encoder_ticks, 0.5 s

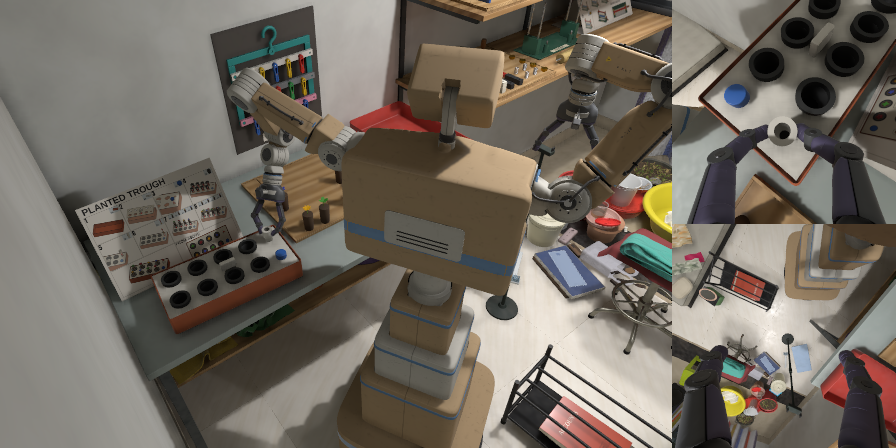R joints 154 33 -112 116 -84 53 75, 292 -251 379, 0 0 -100, 0 100 0, 126, tips 0 -74 146, 0 74 147. L joints 4 118 -62 127 -59 10 23, -42 521 105, -56 -9 -83, -13 99 -2, 24, tips 0 19 146, 0 -21 146. Torso joints 510. Base. Camera -948 -227 1127, 66 36 -66, 44 -90 -5
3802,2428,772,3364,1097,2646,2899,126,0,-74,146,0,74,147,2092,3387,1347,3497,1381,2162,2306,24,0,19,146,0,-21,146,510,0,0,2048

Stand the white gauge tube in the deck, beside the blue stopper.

3802,2429,771,3365,1097,2646,2899,126,0,-74,146,0,74,147,2081,3352,1346,3478,1383,2139,2310,25,0,21,146,0,-23,146,510,0,0,2048
